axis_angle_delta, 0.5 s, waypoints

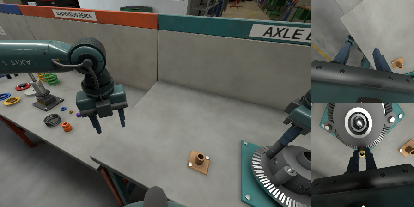R 353 -380 144, 0 0 -100, -44 90 0, 16. L 385 133 164, 0 0 -100, 36 -93 0, 58. Base. Camera 114 0 475, 77 0 -64, 0 -100 0

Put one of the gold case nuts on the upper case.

right position: 0.1 0.0 -0.2; rotation: 0.00 0.00 -1.00 66.8; gripper: 0.0
left position: 0.1 0.0 0.0
base: 0.0 0.0 0.0
